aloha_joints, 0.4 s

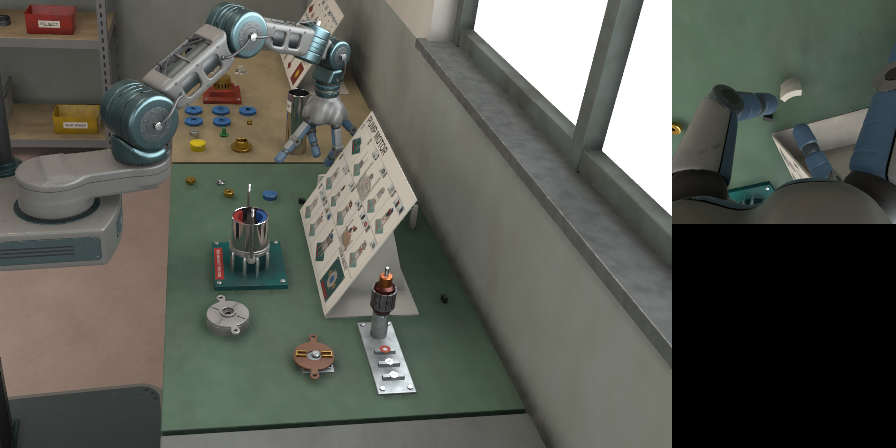R joints -13 -17 52 63 0 65 99, 656 293 110, 0 0 -100, 36 -93 0, 31, tips 0 -22 158, 124 0 138, 0 28 158, -124 0 138. Torso joints 579. Base. Camera 210 -1373 919, 25 83 -50, 97 -24 8
[-0.227, -0.304, 0.916, 1.100, -0.004, 1.127, 1.735, 0.19, 0.000, -0.022, 0.158, 0.124, 0.000, 0.138, 0.000, 0.028, 0.158, -0.124, 0.000, 0.138, 0.579, 0.000, 0.000, 0.000]

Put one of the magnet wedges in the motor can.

[-0.227, -0.302, 0.929, 1.109, -0.003, 1.105, 1.745, 0.09, 0.000, -0.017, 0.157, 0.124, 0.000, 0.138, 0.000, 0.018, 0.156, -0.124, 0.000, 0.138, 0.579, 0.000, 0.000, 0.000]
